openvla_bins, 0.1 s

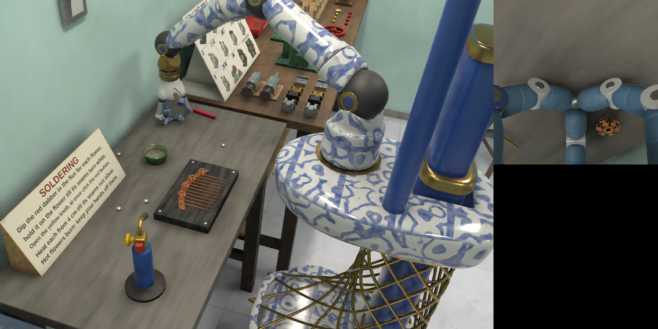R -236 -138 1498, -6 79 61, -100 -7 -1, 6, tips 0 -12 132, 10 5 132, -9 5 131. Base. Camera 821, 6 -79 -61

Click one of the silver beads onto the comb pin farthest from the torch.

129 127 122 128 127 127 0 128 128 128 128 128 128 127 128 128 128 128 128
